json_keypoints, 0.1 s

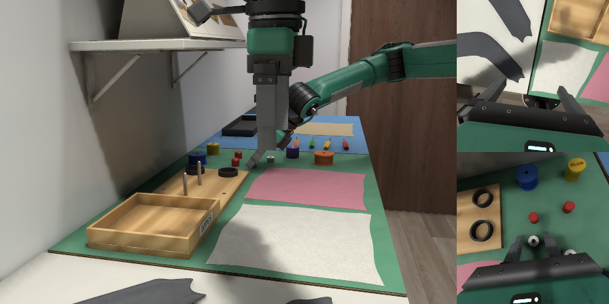R 692 -301 19, 60 0 -80, -1 -100 -1, 45. L 559 242 214, 0 0 -100, 0 -100 0, 110. Base. Camera 490 748 313, 24 -94 -24, -97 -24 -2
{"right": {"points": [619.2, -301.0, 114.6, 692.0, -268.5, 19.3, 691.3, -333.2, 18.6]}, "left": {"points": [559.6, 241.6, 333.8, 559.4, 176.6, 213.8, 559.3, 306.6, 213.8]}, "base": [0.0, 0.0, 0.000]}

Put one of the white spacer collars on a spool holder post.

{"right": {"points": [619.0, -301.3, 114.3, 691.8, -285.8, 18.9, 691.5, -316.6, 18.6]}, "left": {"points": [559.6, 241.5, 333.8, 559.5, 176.5, 213.8, 559.4, 306.5, 213.8]}, "base": [0.0, -0.2, 0.000]}
